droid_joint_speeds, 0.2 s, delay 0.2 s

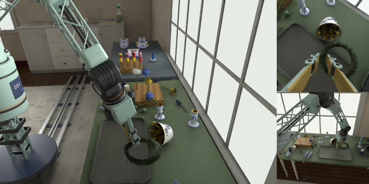R joints 37 61 80 26 35 -88, 847 -512 84, 25 12 -96, 51 -86 2, 29. Torso joints 158. Base. Camera 849 -1196 689, 4 88 -48, 100 -6 -3

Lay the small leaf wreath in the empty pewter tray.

[-0.06, -0.17, 0.61, 0.42, -0.46, -0.36, 0.89, 0.000, 0.000, 0.000, 0.00]
